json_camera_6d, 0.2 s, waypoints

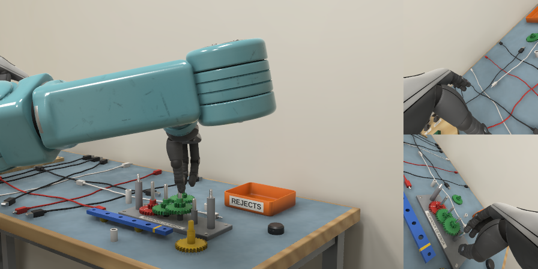R -33 91 1031, 3 97 24, 28 -23 93, 24, tips 15 27 124, 23 66 126, 6 66 125. L -448 -55 1298, 0 98 17, -62 14 -77, 96, tips 15 12 123, 21 -106 124, 4 -106 125. Base. Camera 375, -1 -98 -17
{"right": {"position": [-0.033, 0.091, 1.031], "rotation": [-0.961, -0.038, 0.275, 0.276, -0.234, 0.932], "gripper": 0.024, "thumb": [0.015, 0.027, 0.124], "index": [0.023, 0.066, 0.126], "middle": [0.006, 0.066, 0.125]}, "left": {"position": [-0.448, -0.055, 1.298], "rotation": [0.784, 0.105, -0.612, -0.621, 0.139, -0.771], "gripper": 0.096, "thumb": [0.015, 0.012, 0.123], "index": [0.021, -0.106, 0.124], "middle": [0.004, -0.106, 0.125]}, "base": [0.000, 0.000, 0.000]}

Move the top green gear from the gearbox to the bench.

{"right": {"position": [-0.044, 0.081, 1.074], "rotation": [-0.878, -0.081, 0.472, 0.477, -0.227, 0.849], "gripper": 0.024, "thumb": [0.015, 0.027, 0.124], "index": [0.023, 0.066, 0.126], "middle": [0.006, 0.066, 0.125]}, "left": {"position": [-0.448, -0.055, 1.298], "rotation": [0.784, 0.103, -0.613, -0.621, 0.139, -0.771], "gripper": 0.096, "thumb": [0.015, 0.012, 0.123], "index": [0.021, -0.106, 0.124], "middle": [0.004, -0.106, 0.125]}, "base": [0.000, 0.000, 0.000]}
